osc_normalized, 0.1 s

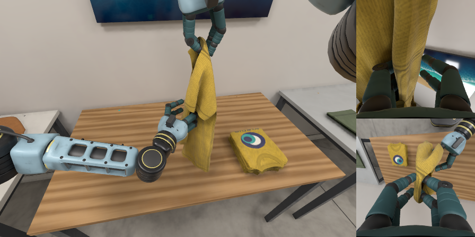R 520 -91 562, 10 -25 -96, -9 96 -26, 0, tips 18 -3 132, 19 11 132, -19 6 132, -19 -8 133. L 535 -51 367, 89 -45 3, 45 89 0, 20, tips 19 19 131, 19 -17 130, -19 -17 130, -19 17 130. Base. Head -3 42. Camera 138 -4 684, 74 -4 -67, -5 -100 0

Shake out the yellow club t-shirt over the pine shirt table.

[0.000, 0.000, 0.000, 0.000, 0.000, 0.000, 1.00, 0.000, 0.000, 0.000, 0.000, 0.000, 0.000, 0.000, 0.000, 0.000, 0.000, 0.000, 0.000, 0.000, 0.000, 0.000, 0.000, 0.000, 0.000, 0.60, 0.000, 0.000, 0.000, 0.000, 0.000, 0.000, 0.000, 0.000, 0.000, 0.000, 0.000, 0.000, 0.000, 0.000, 0.000, 0.000, 0.000]
